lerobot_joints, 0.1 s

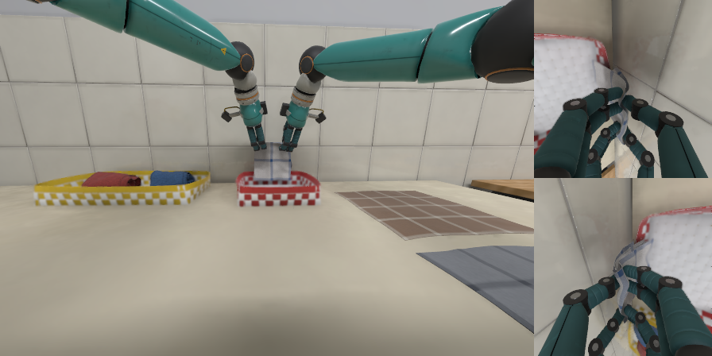R joints 109 44 -59 66 66 -67 -138, 769 -92 917, 57 19 -80, -81 0 -58, 0, tips 0 -6 144, 12 7 145, -12 7 145. L joints 128 34 -94 56 -91 51 51, 767 -14 921, 57 -22 -79, 81 0 59, 0, tips 0 8 144, 12 -8 145, -12 -7 145. Torso joints 361. Base. Head -3 12. Camera 185 -5 936, 98 -5 -21, -5 -100 0
{"right_j1.pos": 109.1, "right_j2.pos": 44.2, "right_j3.pos": -58.9, "right_j4.pos": 65.5, "right_j5.pos": 66.2, "right_j6.pos": -67.4, "right_j7.pos": -137.7, "right_grip.pos": 0, "right_thumb_x.pos": 0.0, "right_thumb_y.pos": -6.5, "right_thumb_z.pos": 143.5, "right_index_x.pos": 11.5, "right_index_y.pos": 7.2, "right_index_z.pos": 145.0, "right_middle_x.pos": -11.5, "right_middle_y.pos": 7.3, "right_middle_z.pos": 145.4, "left_j1.pos": 128.4, "left_j2.pos": 33.7, "left_j3.pos": -93.8, "left_j4.pos": 55.6, "left_j5.pos": -91.2, "left_j6.pos": 51.3, "left_j7.pos": 51.1, "left_grip.pos": 0, "left_thumb_x.pos": 0.0, "left_thumb_y.pos": 7.7, "left_thumb_z.pos": 144.0, "left_index_x.pos": 11.5, "left_index_y.pos": -8.2, "left_index_z.pos": 145.3, "left_middle_x.pos": -11.5, "left_middle_y.pos": -6.7, "left_middle_z.pos": 145.5, "t1.pos": 360.7, "forward.pos": 0.0, "left.pos": 0.0, "turn_left.pos": 0.0, "pan.pos": -2.9, "tilt.pos": 12.1}

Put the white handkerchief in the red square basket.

{"right_j1.pos": 107.9, "right_j2.pos": 44.7, "right_j3.pos": -59.0, "right_j4.pos": 67.4, "right_j5.pos": 66.4, "right_j6.pos": -67.8, "right_j7.pos": -136.5, "right_grip.pos": 0, "right_thumb_x.pos": 0.0, "right_thumb_y.pos": 0.8, "right_thumb_z.pos": 139.8, "right_index_x.pos": 11.5, "right_index_y.pos": 0.6, "right_index_z.pos": 142.9, "right_middle_x.pos": -11.5, "right_middle_y.pos": 0.4, "right_middle_z.pos": 143.1, "left_j1.pos": 127.8, "left_j2.pos": 34.6, "left_j3.pos": -94.1, "left_j4.pos": 58.1, "left_j5.pos": -91.6, "left_j6.pos": 51.3, "left_j7.pos": 52.7, "left_grip.pos": 0, "left_thumb_x.pos": 0.0, "left_thumb_y.pos": 0.5, "left_thumb_z.pos": 141.1, "left_index_x.pos": 11.5, "left_index_y.pos": -3.8, "left_index_z.pos": 143.5, "left_middle_x.pos": -11.5, "left_middle_y.pos": -1.2, "left_middle_z.pos": 142.8, "t1.pos": 360.7, "forward.pos": 0.1, "left.pos": 0.1, "turn_left.pos": 0.0, "pan.pos": -2.9, "tilt.pos": 12.1}
